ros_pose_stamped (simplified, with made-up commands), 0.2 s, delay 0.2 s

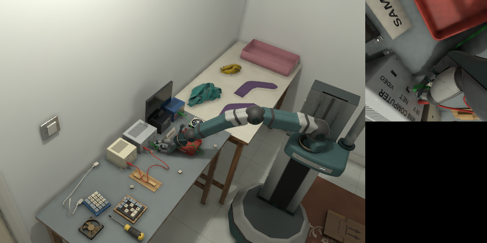R 423 -749 40, 38 -92 -9, 7 12 -99, 1, tips 15 34 124, 16 56 125, 7 45 63. Base. Camera 1482 -90 1388, -67 -32 -68, -51 85 10
pose: {position: {x: 0.4226, y: -0.7487, z: 0.0400}, orientation: {x: -0.104, y: 0.729, z: -0.656, w: 0.166}}
gripper: {position: 0.0011}
thumb: {thumb_x: 0.0154, thumb_y: 0.0345, thumb_z: 0.1237}
index: {index_x: 0.0160, index_y: 0.0561, index_z: 0.1253}
middle: {middle_x: 0.0066, middle_y: 0.0451, middle_z: 0.0625}
base: {forward: 0.0000, left: 0.0000, turn_left: 0.000}

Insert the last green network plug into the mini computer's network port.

pose: {position: {x: 0.4223, y: -0.7530, z: 0.0409}, orientation: {x: -0.103, y: 0.729, z: -0.656, w: 0.165}}
gripper: {position: 0.0000}
thumb: {thumb_x: 0.0160, thumb_y: 0.0464, thumb_z: 0.1197}
index: {index_x: 0.0180, index_y: 0.0432, index_z: 0.1204}
middle: {middle_x: 0.0066, middle_y: 0.0446, middle_z: 0.0628}
